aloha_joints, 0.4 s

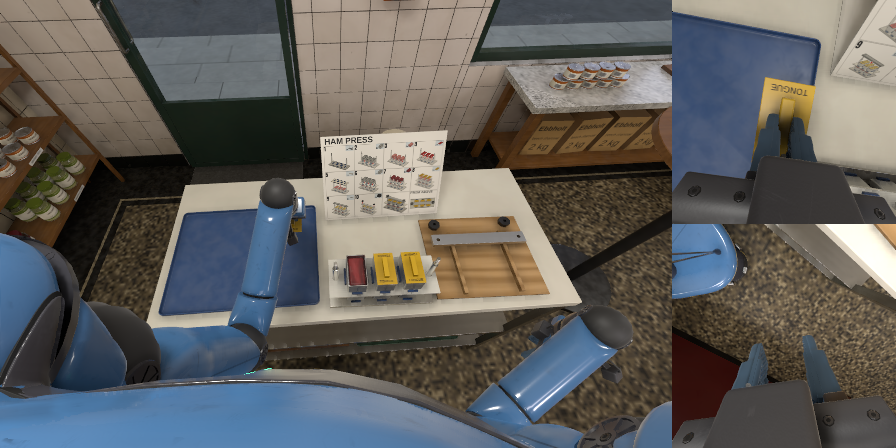R joints 44 -3 113 0 -110 -105, 316 -444 982, 0 0 -100, 87 -49 0, 40. L joints -1 7 111 -6 -96 13, 544 232 1051, 38 10 -92, 24 -97 0, 13. Torso joints 831. Base. Camera 99 13 1744, 54 10 -84, 19 -98 0
[-0.012, 0.126, 1.935, -0.102, -1.674, 0.227, 0.14, 0.767, -0.056, 1.977, -0.001, -1.919, -1.828, 0.42, 0.831, 0.000, 0.000, 0.000]

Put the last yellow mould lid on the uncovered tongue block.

[-0.277, 0.155, 1.943, -0.195, -1.743, 0.452, 0.06, 0.768, -0.056, 1.977, 0.000, -1.919, -1.828, 0.42, 0.831, 0.000, 0.000, 0.000]
